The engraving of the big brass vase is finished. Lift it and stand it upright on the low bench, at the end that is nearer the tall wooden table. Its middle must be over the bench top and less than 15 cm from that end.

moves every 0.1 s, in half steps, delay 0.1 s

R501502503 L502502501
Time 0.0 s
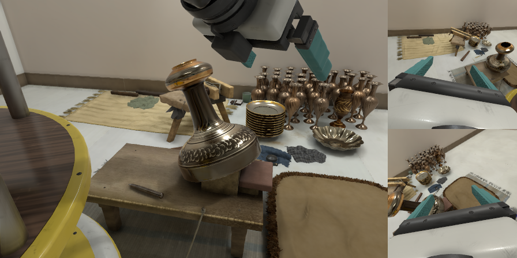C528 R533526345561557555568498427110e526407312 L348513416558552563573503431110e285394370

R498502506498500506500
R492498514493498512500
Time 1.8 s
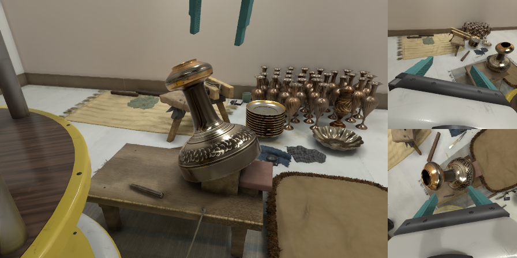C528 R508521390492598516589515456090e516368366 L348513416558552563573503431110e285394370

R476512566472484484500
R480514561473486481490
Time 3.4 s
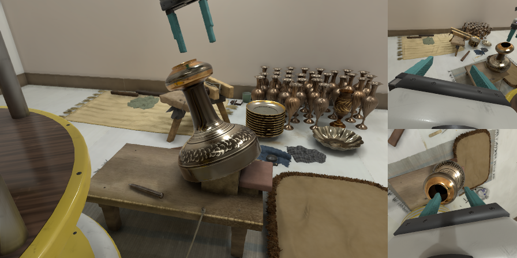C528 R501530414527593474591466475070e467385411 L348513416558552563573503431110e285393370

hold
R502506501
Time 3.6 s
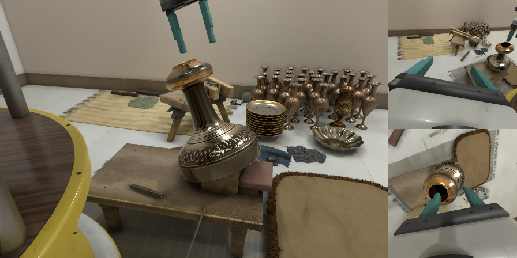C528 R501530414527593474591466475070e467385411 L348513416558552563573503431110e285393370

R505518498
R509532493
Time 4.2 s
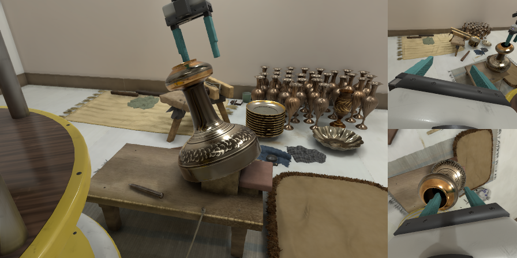C528 R505542410527593474591466475070e470396409 L348513416558552563573503431110e285393370

R517560485
R516558487
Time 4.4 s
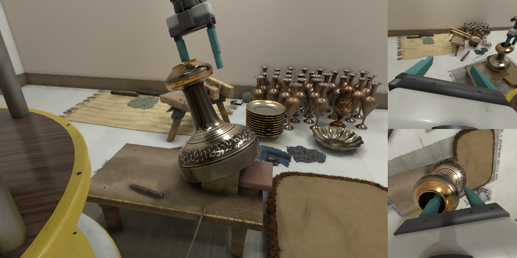C528 R506548408527593474591466475070e472402407 L348513416558552563573503431110e285393370

R514548491
R511536494
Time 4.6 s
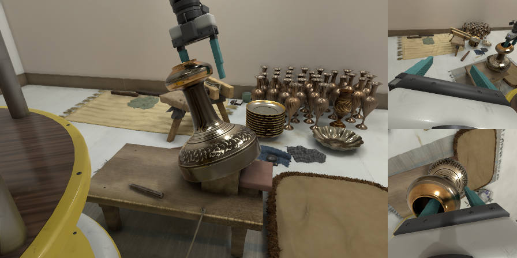C528 R508554407527593474591466475070e473408405 L348513416558552563573503431110e285393370

R505520498
hold
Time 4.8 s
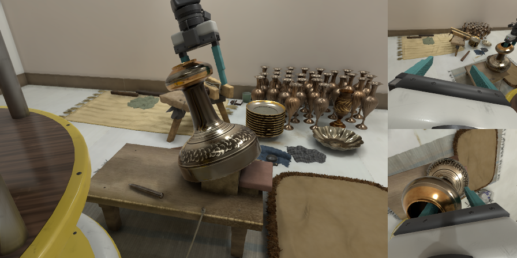C528 R509556406527593474591467475070e473410404 L348513416558552563573503431110e285393370

R501504503
R502504501500500500460
R502504501500500500460
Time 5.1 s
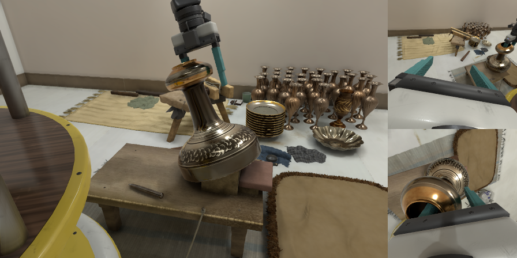C528 R509556406527593474591466475070e473410404 L348513416558552563573503431110e285393370

R501504503500500500460
hold
hold
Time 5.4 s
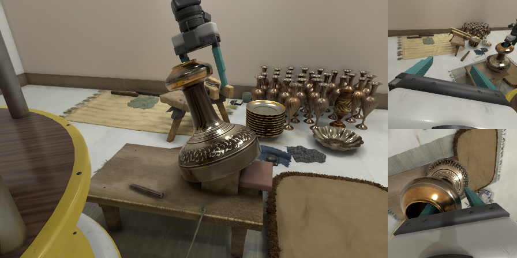C528 R509556407527593475591466475069e473410404 L348513416558552563573503431110e285393370

R500502500500500500460
R502502501500500500461
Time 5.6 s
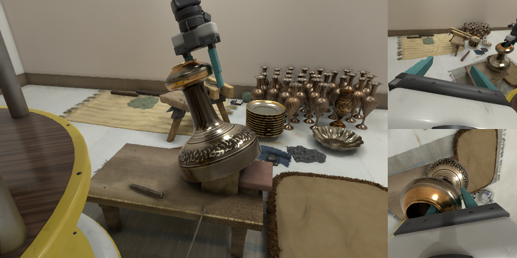C528 R508556407527593475591467475039e473410404 L348513416558552563573503431110e285393370

hold
hold
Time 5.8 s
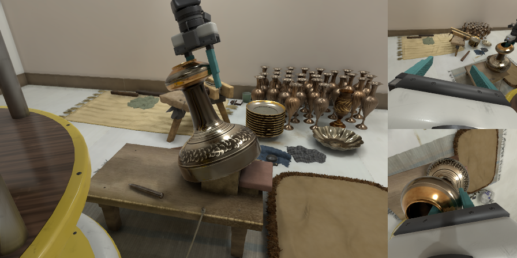C528 R508556407527593475591467475039e473410404 L348513416558552563573503431110e285393370

hold
R502502501
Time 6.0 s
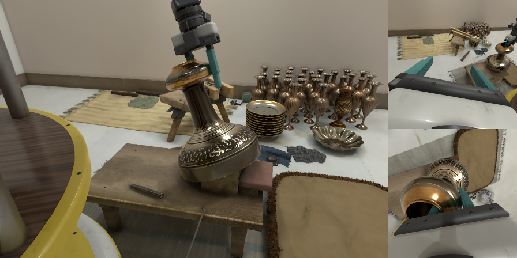C528 R509556407527593474591467475039e473410404 L348513416558552563573503431110e285393370

hold
hold
hold
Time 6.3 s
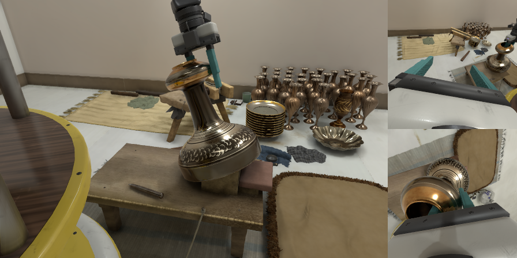C528 R509556407527593475591467474039e473410404 L348513416558552563573503431110e285393370

R502496501
R500488500
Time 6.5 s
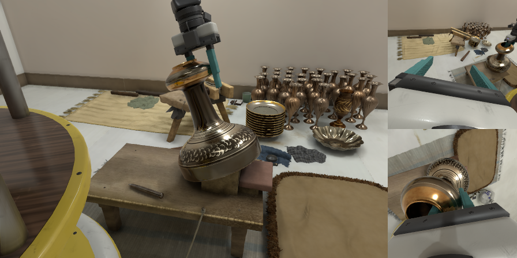C528 R509556407527593475591467474039e473410404 L348513416558552563573503431110e285393370

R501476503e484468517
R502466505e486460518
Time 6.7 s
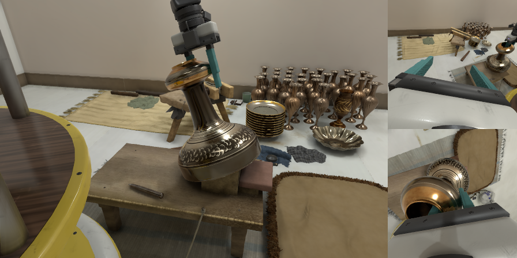C528 R508554406526593476591468474039e473408405 L348513416558552563573503431110e285393370

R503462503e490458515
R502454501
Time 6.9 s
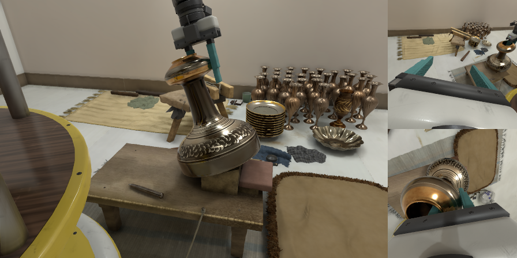C528 R509550407527593476591467474042e473404406 L348513416558552563573503431110e285393370

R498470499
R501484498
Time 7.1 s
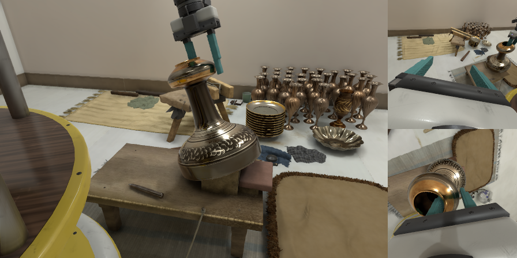C528 R509546407527593475591466474049e472400407 L348513416558552563573503431110e285393370

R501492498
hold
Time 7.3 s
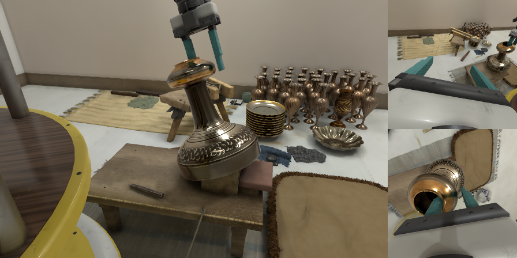C528 R509545407528593475591466474054e472398408 L348513416558552563573503431110e285393370

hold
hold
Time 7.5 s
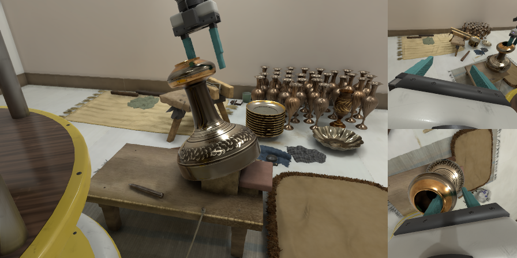C528 R509544407528593475591466474057e472398408 L348513416558552563573503431110e285393370

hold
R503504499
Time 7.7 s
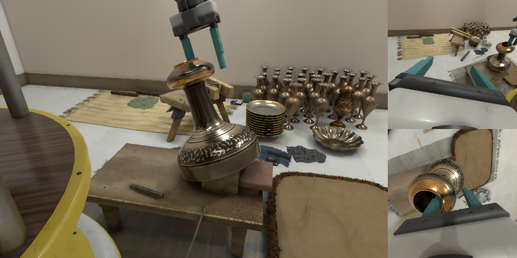C528 R508545407527593475591466474059e472398408 L348513416558552563573503431110e285393370

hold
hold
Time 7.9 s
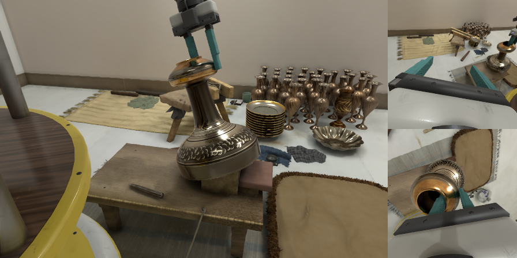C528 R509544407528593475590466474035e471398408 L348513416558552563573503431110e285393370

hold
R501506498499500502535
